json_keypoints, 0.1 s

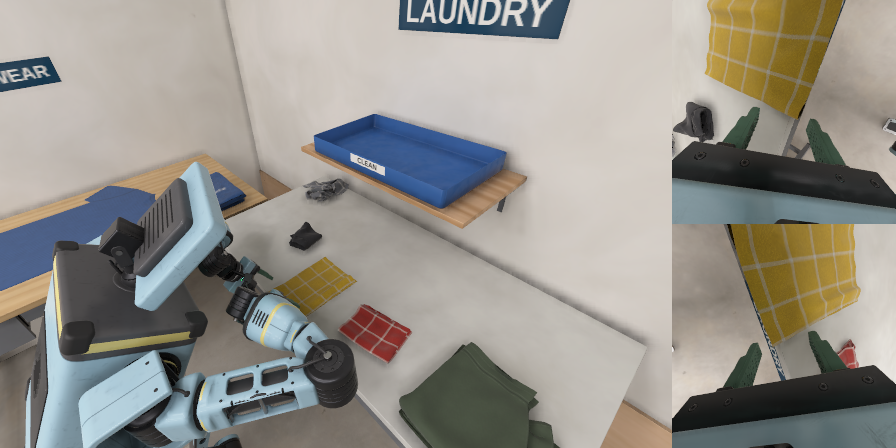R 436 -83 50, 56 13 -81, 82 -2 57, 66. L 432 78 49, 55 -7 -83, -83 -11 -54, 66. Base. Camera 196 -708 860, 47 66 -59, 79 -61 -6
{"right": {"points": [367.9, -98.5, 147.5, 400.1, -82.0, 25.2, 471.3, -83.4, 74.3]}, "left": {"points": [365.7, 86.3, 148.4, 395.7, 73.1, 25.2, 467.7, 82.4, 71.9]}, "base": [0.0, 0.0, 0.000]}

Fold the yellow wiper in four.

{"right": {"points": [366.3, -94.1, 145.2, 398.7, -77.1, 23.0, 469.8, -78.5, 72.2]}, "left": {"points": [359.1, 85.1, 145.7, 391.7, 72.1, 23.1, 462.6, 81.6, 71.3]}, "base": [0.1, 0.0, 0.000]}
